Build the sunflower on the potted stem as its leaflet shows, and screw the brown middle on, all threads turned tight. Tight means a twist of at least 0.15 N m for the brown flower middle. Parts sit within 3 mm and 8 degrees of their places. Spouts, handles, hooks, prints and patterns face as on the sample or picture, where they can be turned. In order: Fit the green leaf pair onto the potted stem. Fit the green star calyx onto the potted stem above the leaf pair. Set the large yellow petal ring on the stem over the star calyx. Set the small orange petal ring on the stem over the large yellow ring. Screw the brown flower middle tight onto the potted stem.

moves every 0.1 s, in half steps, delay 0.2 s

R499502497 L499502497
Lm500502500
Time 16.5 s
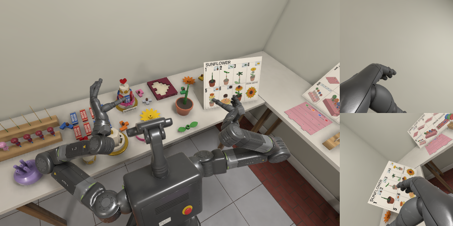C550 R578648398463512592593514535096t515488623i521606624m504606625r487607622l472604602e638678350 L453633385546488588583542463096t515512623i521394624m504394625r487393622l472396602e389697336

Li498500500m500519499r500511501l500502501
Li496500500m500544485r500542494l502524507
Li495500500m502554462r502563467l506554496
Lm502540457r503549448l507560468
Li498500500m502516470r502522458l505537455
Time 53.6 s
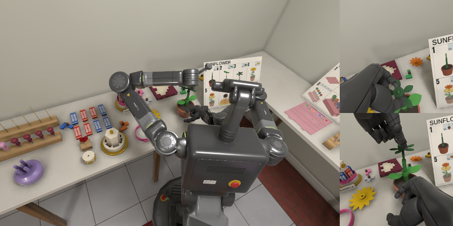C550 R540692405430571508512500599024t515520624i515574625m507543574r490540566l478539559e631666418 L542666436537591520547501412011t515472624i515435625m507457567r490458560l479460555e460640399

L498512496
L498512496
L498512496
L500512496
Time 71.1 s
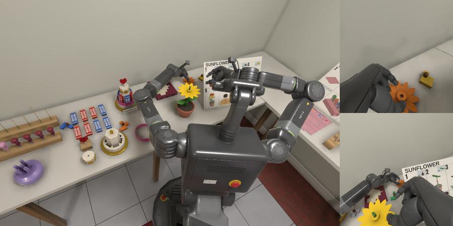C550 R564650436430571512519502598024t515520625i515574625m506544574r490540566l479539559e669630394 L553713514565576508513500401024t515480625i515426626m507457574r490460566l479461559e481680415

L506514494e540512512
L503506492e540510512
hold
hold
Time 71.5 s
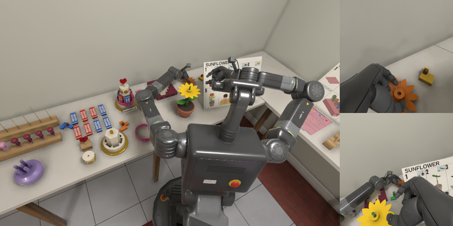C550 R564650436430571512519502598024t515520625i515574625m506544574r490540566l479539559e669631395 L554717514565576508513500401024t515480625i515426626m507457574r490460566l479461559e482681415

hold
hold
hold
hold
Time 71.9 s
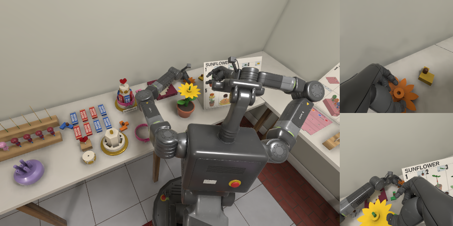C550 R564650436430571512519502598024t515520625i515574625m506544574r490540566l479539559e669630395 L554717514565576508513500401024t515480625i515426626m507457574r490460566l479461559e482680415

L499500494
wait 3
Lt500495500i500507500
L498502492
Lt500495500i500507500
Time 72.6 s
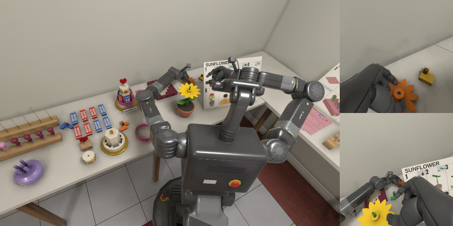C550 R564650436430571512519502598024t515520625i515574625m506544574r490540566l479539559e669630395 L554717514565576508513500401023t515480625i515427626m507457574r490460566l479461559e483681415

Lt500495500i500507500
Li500507500
Lt500495500i501507500
Lt500496499i501505498
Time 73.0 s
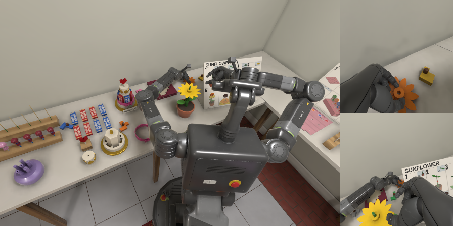C550 R564650436430571512519502598024t515520625i515574625m506544574r490540566l479539559e669630395 L554717514565576508513500401013t515474625i515436626m507457574r490460566l479461559e483681415

Lt500492498i501509497m500500498r500499498l500500498
Lt501487496i502512495m500500497r500500497
Lm500500497r500500497l501500497
Lt501486496i502512496m500500497r500500497
